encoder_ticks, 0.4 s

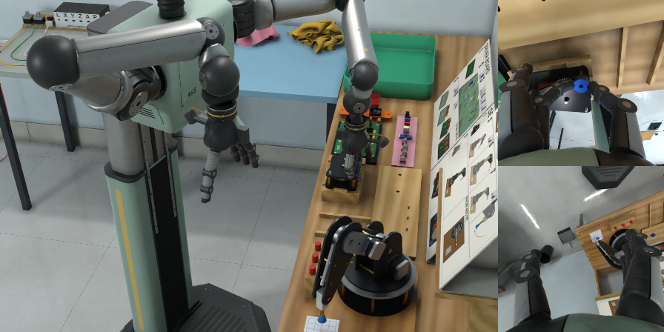R joints 159 51 -131 125 -83 40 61, 400 -296 456, 1 0 -100, 0 100 0, 126, tips 0 -75 145, 23 74 147, 0 74 147, -23 74 147. L joints 91 60 -119 117 -65 -12 -120, 410 314 95, 0 1 -100, 10 -99 -1, 18, tips 0 19 144, 23 -78 145, 0 -17 146, -23 -78 145. Torso joints 799. Camera 1134 -1300 1353, -46 68 -57, 84 54 -4
3852,2631,554,3472,1099,2504,2743,126,0,-75,145,23,74,147,0,74,147,-23,74,147,3089,2725,688,3378,1312,1911,687,18,0,19,144,23,-78,145,0,-17,146,-23,-78,145,799

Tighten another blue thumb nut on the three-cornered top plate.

3852,2631,554,3473,1099,2503,2744,126,0,-75,145,23,74,147,0,74,147,-23,74,147,3091,2725,685,3380,1312,1909,628,3,0,-1,136,23,-79,145,0,12,131,-23,-79,145,799
